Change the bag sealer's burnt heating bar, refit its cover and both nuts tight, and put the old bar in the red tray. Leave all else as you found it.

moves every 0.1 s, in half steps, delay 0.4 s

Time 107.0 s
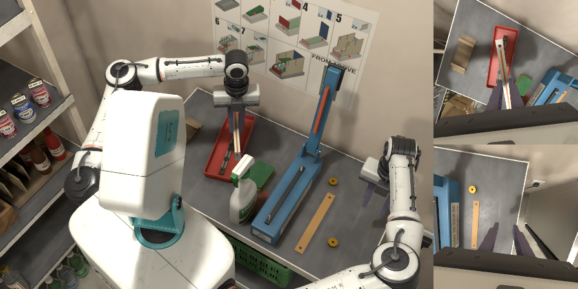C553 R596780410501600500583500445040e574709338 L508768472499600500600501504017e434708471

L568508402499546498500e569500455
L554522397500558500500e560504457
L542536398502564499500e552516463
L530560422499552498500e537530476
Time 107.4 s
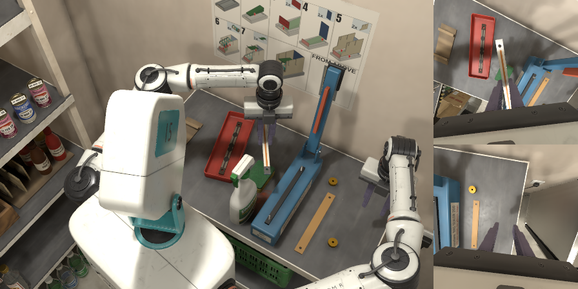C553 R596780410500600500583500445040e574709338 L527765454500600500600500492017e453706462

L518576453499534498500
L508566480499516498500
L501544494
L500520500
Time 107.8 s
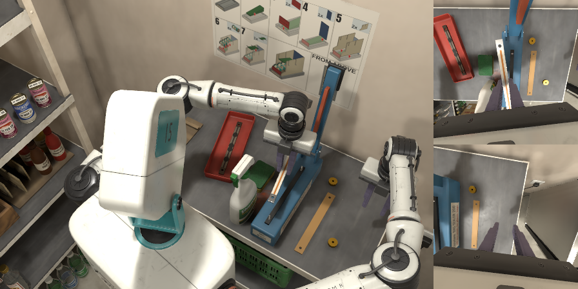C553 R596780410500600500583500445040e574709338 L537773433500600501587501451017e465710453

L500506500
hold
hold
hold
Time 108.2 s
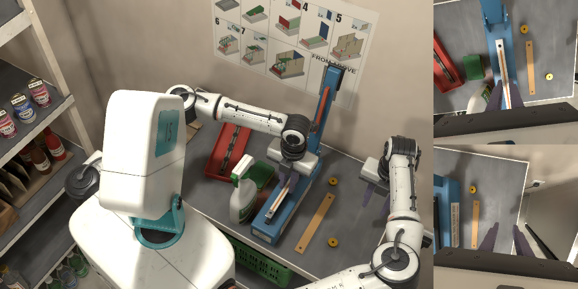C553 R596780410500600500583500445040e574709338 L538784431500600500583500445017e466715453

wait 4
L498502501
L497504500
L497508500
L499512498
L500518500
L500520500
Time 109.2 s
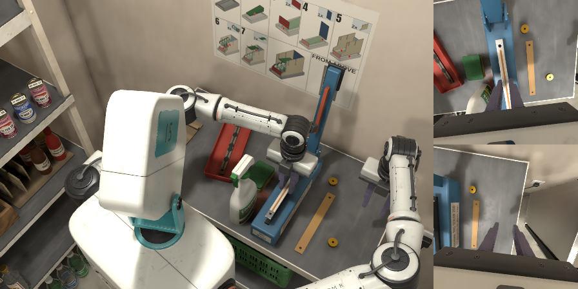C553 R596780410500600500583500445040e574709338 L538784431500600500584500445017e466715453

L500520500
L500518500
L500512500500502500500
hold
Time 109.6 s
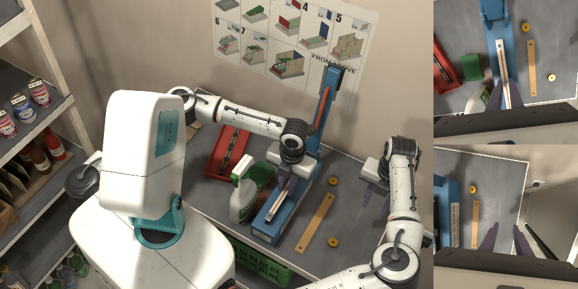C553 R596780410500600500583500445040e574709338 L538788431500600500584500445017e466717454

hold
L500502500500500500523
hold
hold
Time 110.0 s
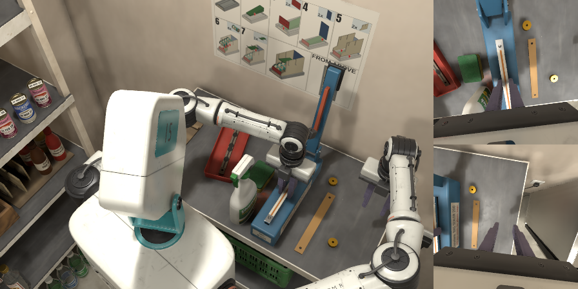C553 R596780410500600500583500445040e574709338 L538790430500600500583500444017e466719454

hold
hold
hold
hold
hold
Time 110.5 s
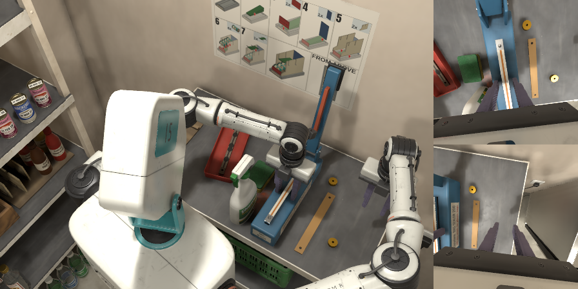C553 R596780410500600500583500445040e574709338 L538790430500600500583500444040e466719454

L495476506
R496502501 L484456516
R479506505 L456458542e454472535
R458514510 L427474567e424476555
R430524519 L412486583
R407530525 L406492585
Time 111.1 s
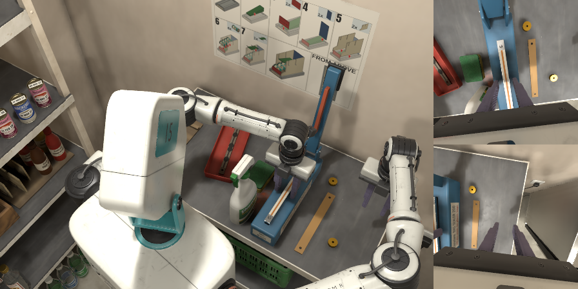C553 R596780410500600500583500445040e574709338 L537787431500600500583500444040e466718454

R397536527 L406494585
R395540526e489504530 L407494587e399496538
R416556521e491510531 L410496584
R446568514 L420496574
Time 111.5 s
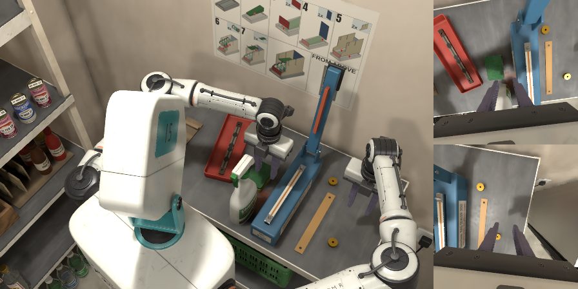C553 R581785414501600500583500445040e574710339 L518782449501600500583499444040e445714468

R475562506 L441498555
R492542503 L463498534
R500520500501500502500 L482500516
hold
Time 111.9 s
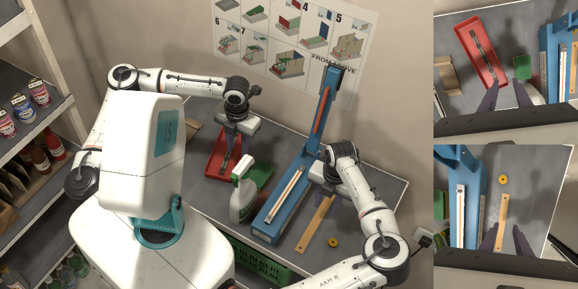C553 R563796419501600500583499445040e572713346 L499781467501600499583499444040e424714474

hold
R500500500
hold
hold
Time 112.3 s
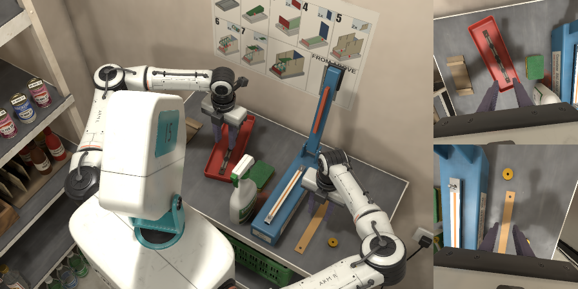C553 R562802419500600500583500445040e572716347 L494780471500600500583499444040e418715475

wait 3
R495516494
R492532489
R492536486
R493530487
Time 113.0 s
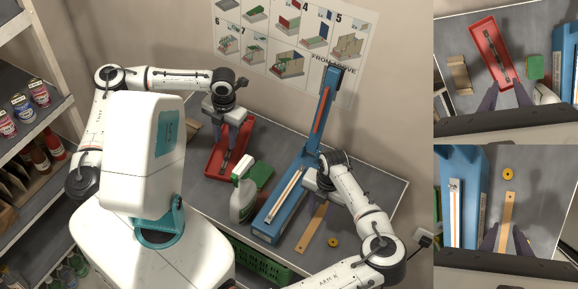C553 R562802419500600500583500445040e572716346 L494780471500600500583500444040e419715475

R495516494
hold
R500500500
R500500500498500501460
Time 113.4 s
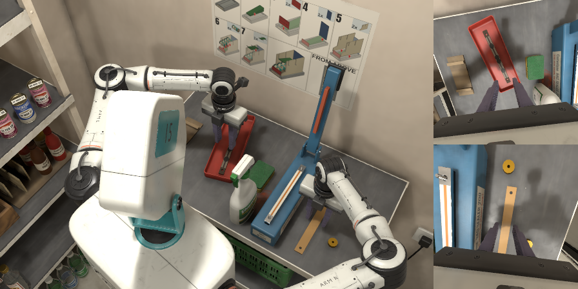C553 R561808417500600500583500445040e573719346 L494780471500600500583500444040e419715475

hold
R500500500500500500500
hold
hold
hold
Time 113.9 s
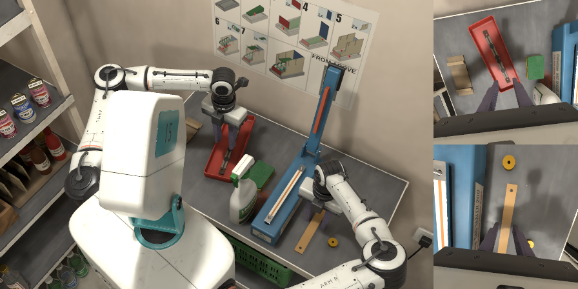C553 R560810416500600500583500445040e573720345 L494780471500600500583500444040e419715475

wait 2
R500480500
R498454501e499472496
R494426505e496456498 L500498500
R485408511
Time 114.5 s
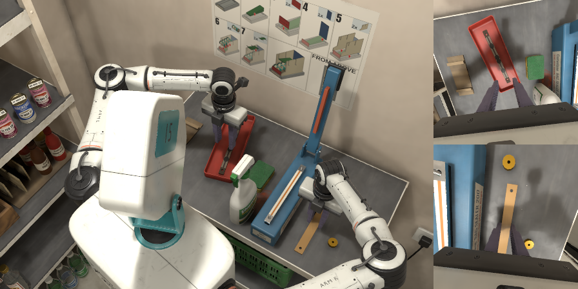C553 R560810416500600500583500445025e573720345 L494780471500600500583500444040e419715475

R465404523
R446408534
R433420543
R425440549e461466555
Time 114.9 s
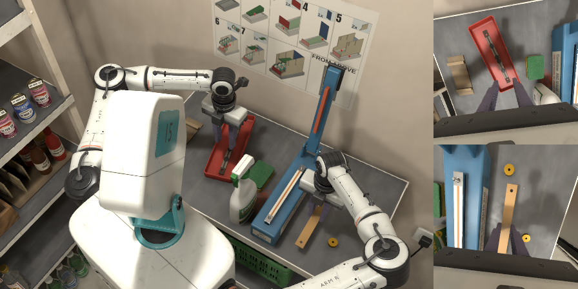C553 R559795417500600500583500445025e573712345 L494780471500600500583500444040e419714475

R433480543e464484553
R450516533e475504540
R474534519
R492534506
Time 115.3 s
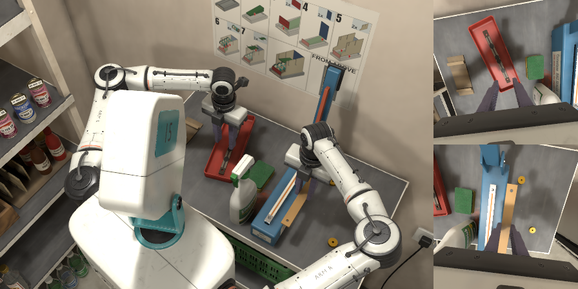C553 R545778426500600500583500445025e566704354 L494780471500600500583500444040e419714475

R500520500
hold
R500500500
hold
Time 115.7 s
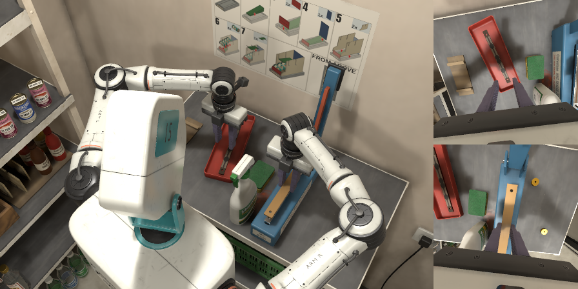C553 R538782431500600500583500444025e562705360 L494780471500600500583500444040e419715475

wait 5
R499502498
R499504498
R499508498
R500512500
R500514500
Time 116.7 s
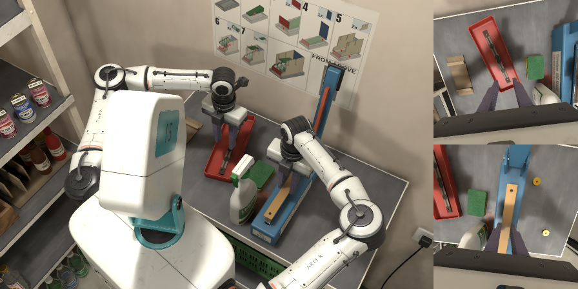C553 R538784431500600500583500445025e563706360 L494780471500600500583500444040e419715475

R500514500
R500514500
R500514500
hold
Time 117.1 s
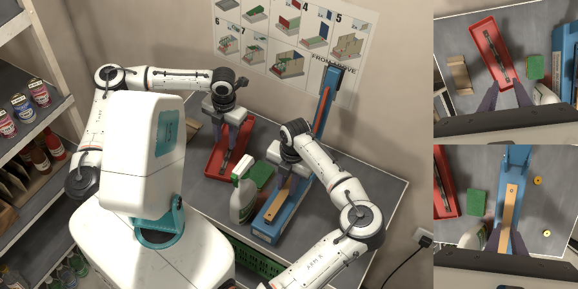C553 R538786430500600500583500445025e563708360 L494780471500600500583500444040e419715475

hold
hold
R500500500500500500515
hold
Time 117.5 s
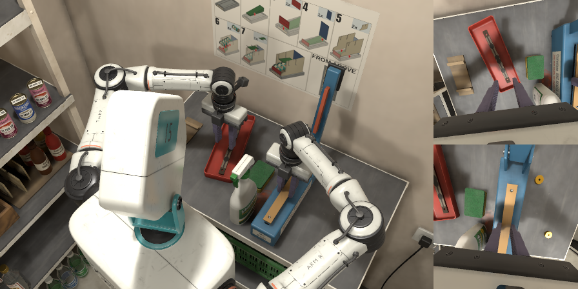C553 R538789430500600500583500445025e563709361 L494780471500600500583500444040e419715475

hold
hold
hold
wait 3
R500480500
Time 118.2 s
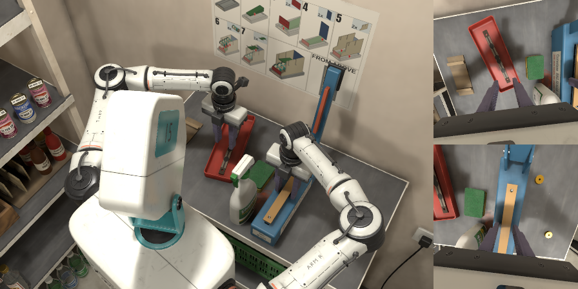C553 R538789430500600500583500445040e563709361 L494780471500600500583500444040e419715475

R504460502502498499500
R528450512505488496500
R556456526509476496500e503484490
R580484539511464495500e506500491
R595514547515456494500e511522495
R601528551518452494500
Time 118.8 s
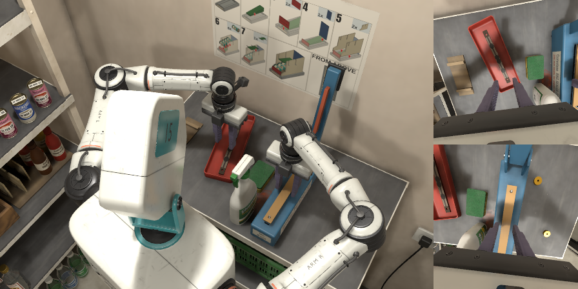C553 R539783431501600501584500446040e563706359 L494780471500600500583500444040e419715475

R601530551518452494500
R595540547516454496500
R583554544516460498500
R557570531513472498500
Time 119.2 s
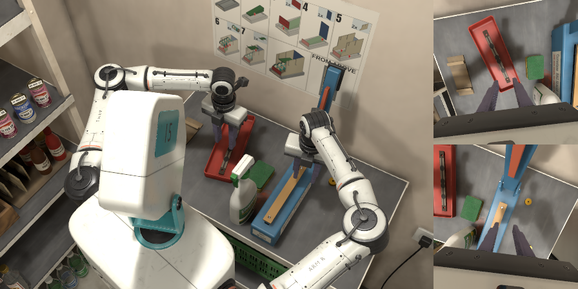C553 R557781440502599511596501472040e565710358 L494780471500600500583500444040e419715475

R530576518508484497500e496544508
R510562507e495530511
R502540503e497518500
R500520500e500508497
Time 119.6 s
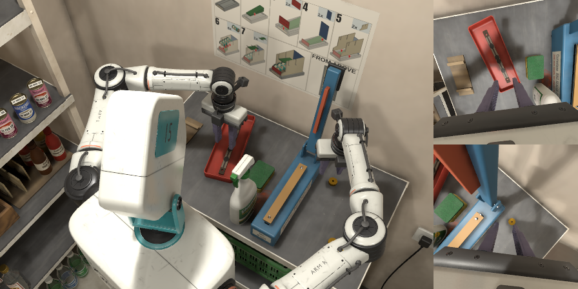C553 R576791449498597523600501504040e565722360 L494780471500600500583500444040e419714475

R500506500
hold
hold
hold
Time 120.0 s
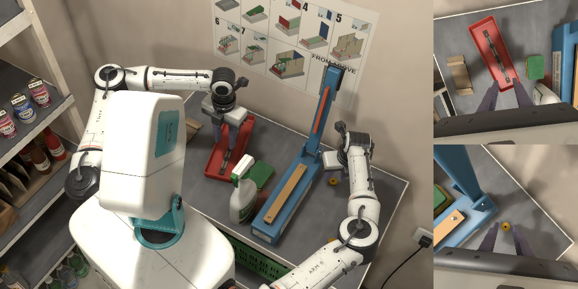C553 R579803451498597524600500509040e564727361 L494780471500600500583500444040e419714475

hold
L500500500
hold
hold
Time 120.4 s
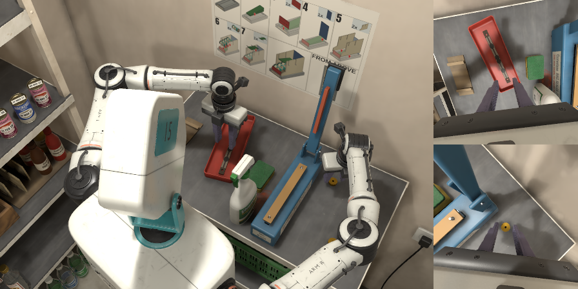C553 R579803451498597525600500508040e564727362 L494780471500600500583500444040e419714475

R500512500501500502500
R500524500
R502528499
R500520500
R500510500
R500504500
hold
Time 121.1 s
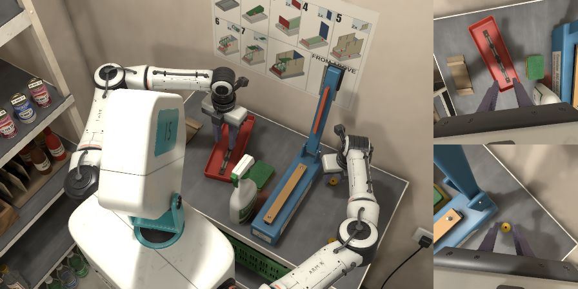C553 R579806451498597525600500508040e564728361 L494780471500600500583500444040e419714475

R500500500500500500460
hold
hold
hold
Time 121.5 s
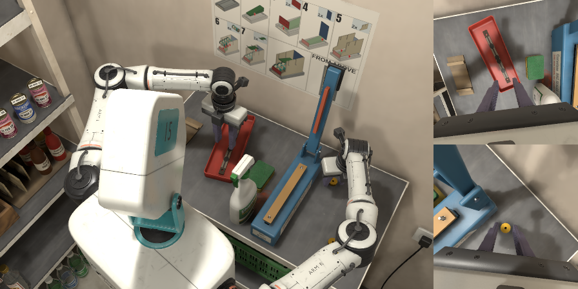C553 R579809451498597525600500508040e564730362 L494780471500600500583500444040e419714475

hold
hold
hold
hold
R498476501
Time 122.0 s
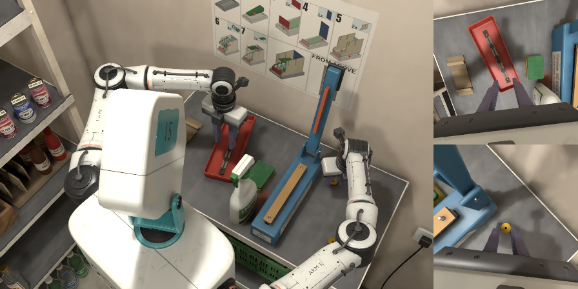C553 R579809451498597525600500508026e564730362 L494780471500600500583500444040e419714475

R498446501
R499414498
R496394498500496500500e505446496
R477386502500482500500e497438500
R451392503500466500500
R415416505500444500500
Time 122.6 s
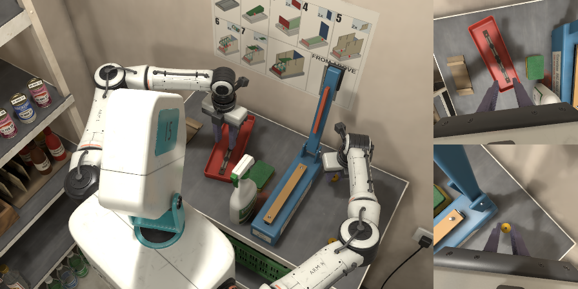C553 R579798451498597525600500508026e565725360 L494780471500600500583500444040e419714475

R393448505498426501500
R399490506498430501500
R420524506500444500500
R455540503500468500500e494518509
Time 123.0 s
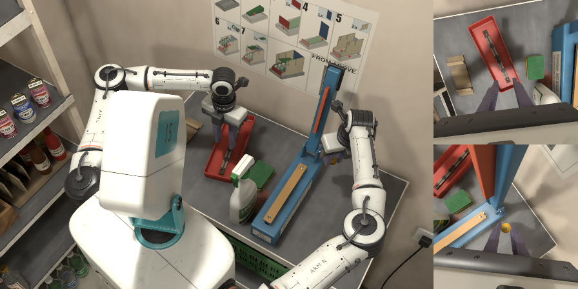C553 R571777451493597525596500527026e565715360 L494780471500600500583500444040e419715475

R486538501e500514503
R500524500e502508496
hold
hold
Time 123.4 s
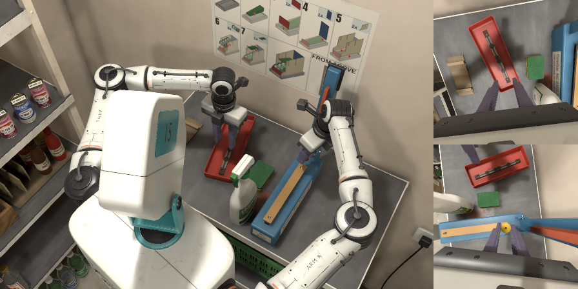C553 R551776452483597518573500568026e561715365 L494780471500600500583500444040e419715475

hold
hold
hold
hold
hold
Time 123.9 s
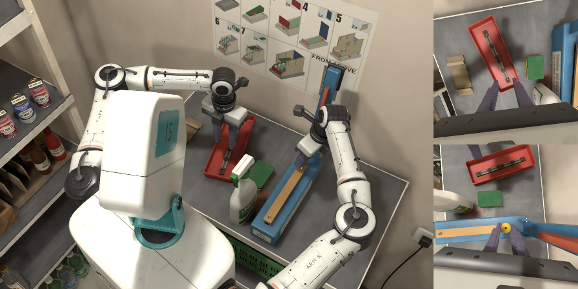C553 R551781452483597518572500569026e561717365 L494780471500600500583500444040e419715475

hold
R502506496
R505512494
R505512494
R503508498
R502508499
R500510500
R500512500
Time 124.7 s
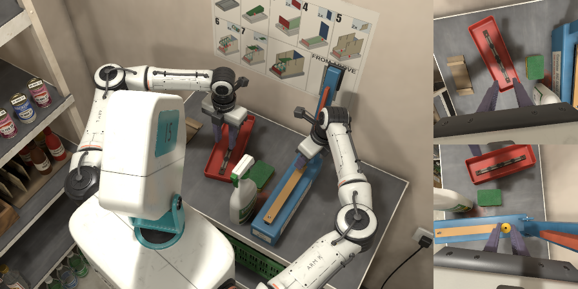C553 R551782451483597518572500569026e562718364 L494780471500600500583500444040e419715475

R500512500500506500500
R500508500500540500500
R500502500500576500500
R500502500500592500500e508470484
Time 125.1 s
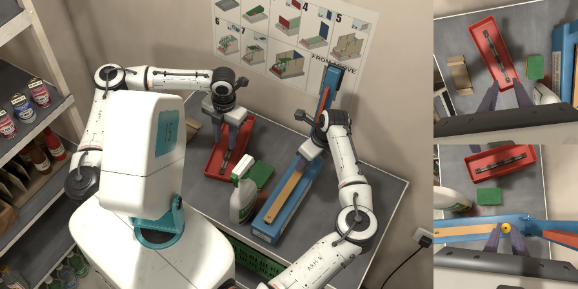C553 R552784451483597518572500569026e562718364 L494780471500600500583500444040e419715475

R500502500500596500500
R502502499500596500500
R502502499498596501500
R500502500498598501500e474476526
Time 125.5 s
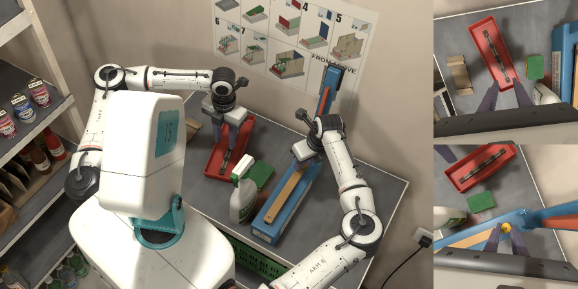C553 R552785451493597524596500528026e564716361 L494780471500600500583500444040e419714475

R500502500501598502500
R502502499501596502500
R502502499500590503500e462490537
R500502500501556502500
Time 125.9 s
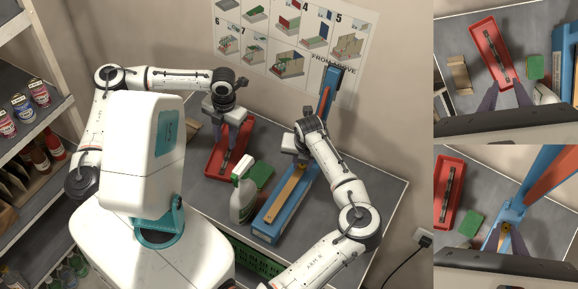C553 R552785451511597523590500456026e561710364 L494780471500600500583500444040e419714475

R500502500500520500500
hold
hold
R500502500501500502510
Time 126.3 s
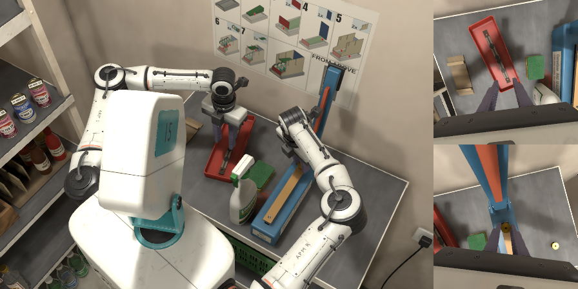C553 R552786451522597513551500414026e555708370 L494780471500600500583500444040e419714475

hold
hold
R500502500500498500500
R501500502500490500500
R500498500500450500500
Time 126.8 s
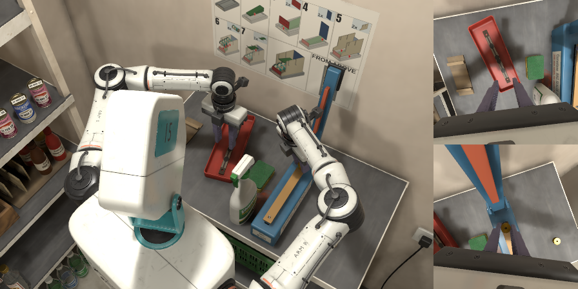C553 R552786451522597512548500412026e554708371 L494780471500600500583500444040e419714475

R500496500501406502500
R500498500501388502500e543514454
R498500501500388500500
R497500502499390498500
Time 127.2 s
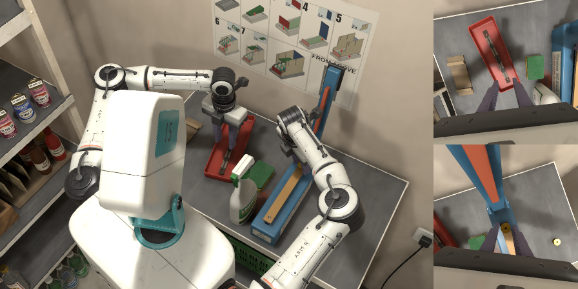C553 R552786451521597514555500416036e556708369 L494780471500600500583500444040e419714475

R500500500500392500500
R500500500500392500500e503524500
R500500500502392499500
R497500502502414499483
